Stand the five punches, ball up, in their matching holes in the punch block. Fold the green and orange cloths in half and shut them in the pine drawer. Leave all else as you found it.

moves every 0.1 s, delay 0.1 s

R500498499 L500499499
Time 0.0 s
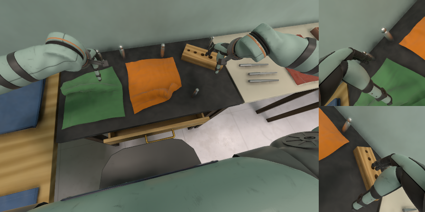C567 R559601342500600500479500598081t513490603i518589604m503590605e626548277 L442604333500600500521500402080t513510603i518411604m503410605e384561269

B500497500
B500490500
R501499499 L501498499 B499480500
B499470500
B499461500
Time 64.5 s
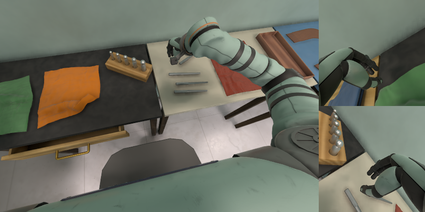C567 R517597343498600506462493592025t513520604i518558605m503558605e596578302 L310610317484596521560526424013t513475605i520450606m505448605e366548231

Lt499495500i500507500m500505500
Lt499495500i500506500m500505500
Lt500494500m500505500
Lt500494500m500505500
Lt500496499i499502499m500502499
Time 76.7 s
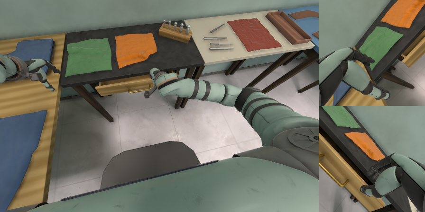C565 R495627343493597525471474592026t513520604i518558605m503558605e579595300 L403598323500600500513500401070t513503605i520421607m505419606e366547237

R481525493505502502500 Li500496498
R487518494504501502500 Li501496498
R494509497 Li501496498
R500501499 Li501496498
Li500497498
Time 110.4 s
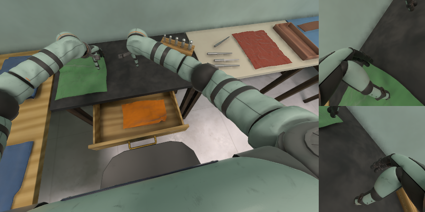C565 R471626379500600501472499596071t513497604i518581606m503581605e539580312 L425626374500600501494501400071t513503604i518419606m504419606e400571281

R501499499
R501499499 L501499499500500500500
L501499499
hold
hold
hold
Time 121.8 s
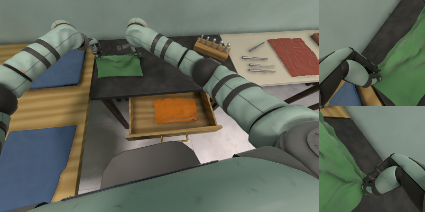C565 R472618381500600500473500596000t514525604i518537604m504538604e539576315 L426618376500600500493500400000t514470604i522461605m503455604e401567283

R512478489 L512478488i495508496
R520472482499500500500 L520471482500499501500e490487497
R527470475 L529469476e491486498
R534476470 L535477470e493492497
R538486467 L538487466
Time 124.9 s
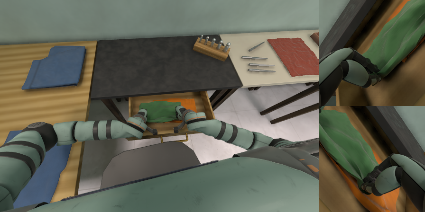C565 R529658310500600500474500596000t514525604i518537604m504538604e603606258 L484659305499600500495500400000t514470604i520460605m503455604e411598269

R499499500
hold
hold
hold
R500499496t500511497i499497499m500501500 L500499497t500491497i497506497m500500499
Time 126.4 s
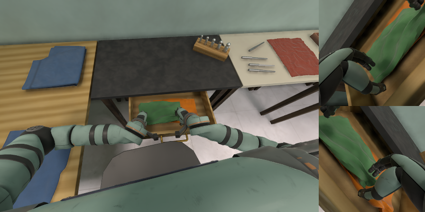C565 R529652304500600500474500596043t512511605i518567605m503567605e605605255 L484652299499600500496500400044t513489605i518432605m503432605e409599266

R500490499 L500490499
R500495499
L500497499
hold
hold
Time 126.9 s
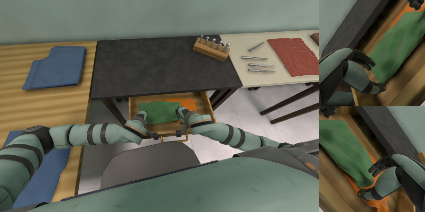C565 R529648304500600500474500596044t512511605i518567605m503567605e605605255 L484649299499600500496500400044t513489605i518432605m503432605e409599266

hold
L499499499
R500492499t500506500i500495500m500495500 L499494499
R502480499500499500500 L499484499
R513475499502496501500i500495500m500495500 L494474501e493492505
R530476500505491503500t500505500i500494500m500495500 L487467503e486486506
R542482499508487504500t500505500i500494500m500495500 L479464505e479482503
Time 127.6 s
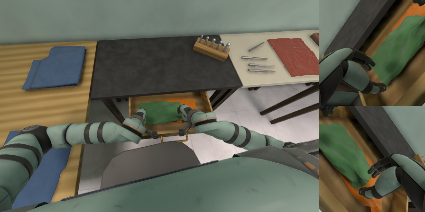C565 R532642304499600501471499596034t513516605i518563606m503563605e609602255 L483642299500600500496500400044t513489605i518432605m503432605e408598267

R547488497509486504500t500505500i500494500m500495500 L471466507e472478500
R546493491511486505500t500505500i500494500m500495500 L467470507e469475498
R541496481512487506500t500505500i500494500m500495500 L467472507500499499500e470473496
R533499469513489508500t500505500i500494500m500495500 L472477506
R527502460515492510500t500505500i500494500m500495500 L481483504
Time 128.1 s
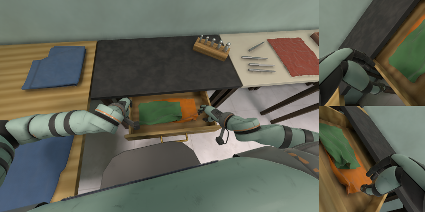C565 R556636301488598518449479583019t513523605i518554606m503555605e632563244 L467625303500600500496500400044t513489605i518432605m503432605e392585266

R524506458515495509500t500506500i500494500m500495500 L489489502
R522513460514497508500t500506500i500494500m500494500
R516519468514499510500t500506500i500493500m500494500
R509523478514500511500t500506500m500494500
R504526487515500512500t500506499m500495499
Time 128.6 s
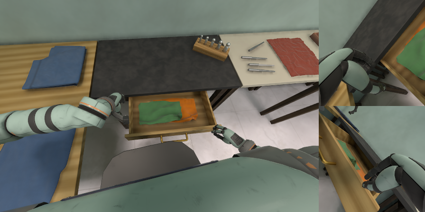C564 R567641282468585541447448567003t513531605i518545606m503547606e605575191 L462620306500600500496500400044t513489605i518432605m503432605e387580266

R502529494515500512500i500496499m500498499
R501530498514500512500t500506498m500498499
R500531501514500511500
R499526507512500509500i499497499
R498517515508500506500
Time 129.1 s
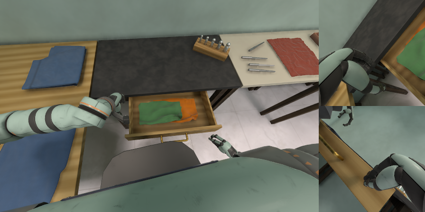C564 R568657279451561562462421548000t512535604i518542606m503542605e588596194 L462620305500600500496500400044t513489605i518432605m503432605e388580266

R498509519504500503500
R498504518
R498500519
R497499526
R496500539
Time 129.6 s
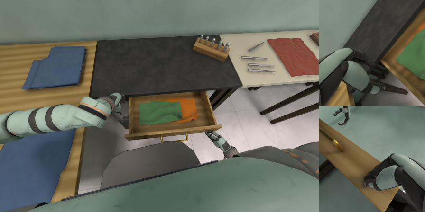C564 R567662288448552567468415541000t513534605i517542605m504537602e588605205 L462620306500600500496500400044t513489605i518432605m503432605e388580266

R495501548
R495502553
R495502554
R495501553
R495501552e498513539
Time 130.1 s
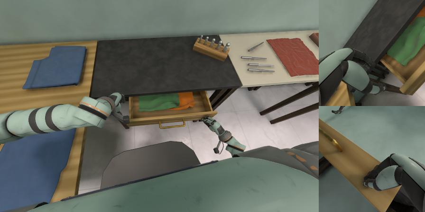C564 R565662309448552568468415541000t513534605i517542605m504534600e589611220 L462620306500600500496500400044t513489605i518432605m503432605e388580267

R495501552e496512540
R495501552t500505498
R495501547
R496501538
R498501526i500498499
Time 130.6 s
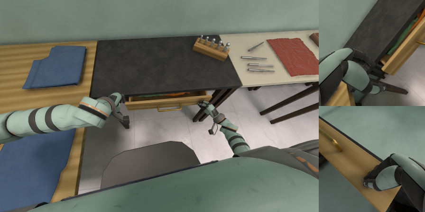C564 R562661333448552568468415541000t513533605i517542605m504534600e588616239 L462620306500600500496500400044t513489605i518432605m503432605e388580267

R499501515
hold
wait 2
Rt499505499
Rt499505498 L499501504
L499501505
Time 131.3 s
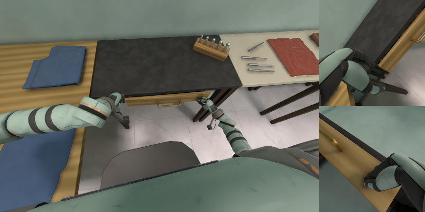C564 R562661338448552568467415541000t513533605i518540605m504534600e587617243 L462620306500600500496500400044t513489605i518432605m503432605e388580267

hold
Rt499505498i501500500
hold
Ri500501500
R500501508i500501500
R500501510m499509505
R500501512t499504499
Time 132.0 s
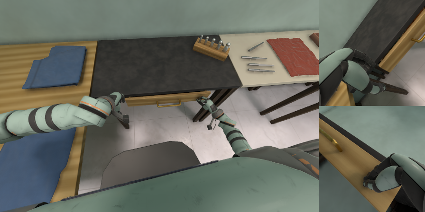C564 R562661338448552568467415541000t513532604i518540605m504533600e587617243 L462620306500600500496500400044t513489605i518432605m503432605e388580267

R500502512m499509505
R500502512
R500502512498499500500
R500502513t499504498
R500502513
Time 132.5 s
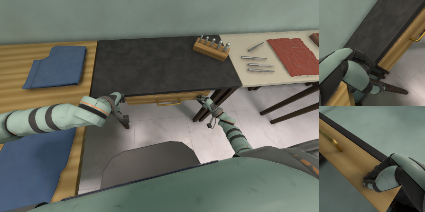C564 R562661340448552567467415541000t513532604i518540605m504533600e588617245 L462620306500600500496500400044t513489605i518432605m503432605e388580267

R500502512
R500502512
R500502512
R500503512
R500503512
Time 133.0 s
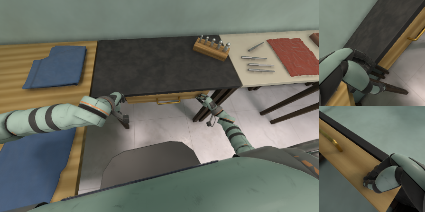C564 R562661342447552567467415541000t513532604i518540605m504533600e587617248 L462620306500600500496500400044t513489605i518432605m503432605e388580267

R500503512
R500502513
R501501502500500500500
R501502502499500500500
hold
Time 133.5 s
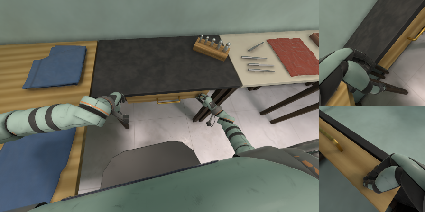C564 R562662342448552568467415541000t513532604i518540605m504535601e587617247 L462621306500600500496500400044t513489605i518432605m503432605e388580266

hold
Ri500502500
hold
hold
R500499498498499500500t499500500i501505501m499511505
R501497490t499490501i502516503m499518506
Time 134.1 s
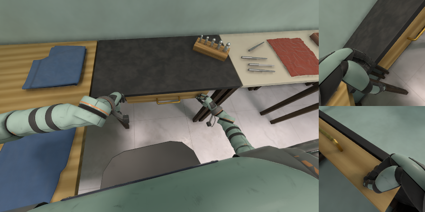C564 R562662342448552567467415541000t513532604i518540605m504534600e587617247 L462621306500600500496500400044t513489605i518432605m503432605e388580266

R502493479t499480500i502525501m499526504
R504490467t499480500i500521500m500518501
R504490463i499514498m500515499
R503491466t500495500i499508499
R503493474i499504499
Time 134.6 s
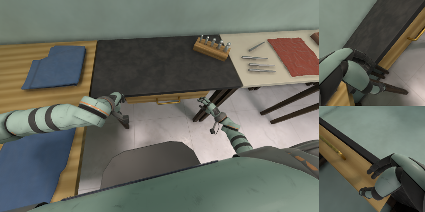C565 R563659329448554566467416542037t512513604i519563606m503561605e590614232 L462621306500600500496500400044t513489605i518432605m503432605e388580265

R502495482
R501496489i500500499
Rt501501500
Ri500499500
hold
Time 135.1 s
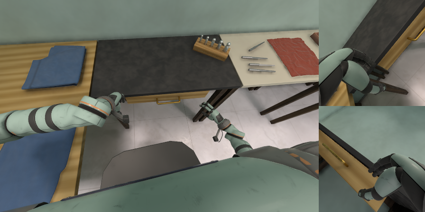C565 R564657320447554566467416542042t512512604i518567605m503566605e591612224 L462621306500600500496500400044t513489605i518432605m503432605e388580265

hold
hold
hold
hold
hold
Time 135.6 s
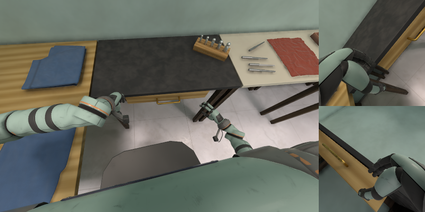C565 R564657320447554566467416542041t513512604i518566605m503566605e591612224 L462621306500600500496500400044t513489605i518432605m503432605e388580265

hold
hold
hold
hold
hold
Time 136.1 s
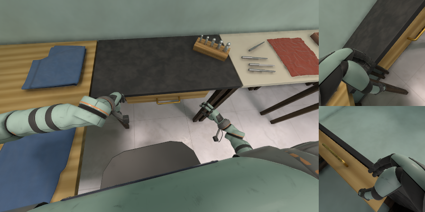C565 R564657320447554566467416542041t513512604i518566605m503566605e591612224 L462621306500600500496500400044t513489605i518432605m503432605e388580265

done
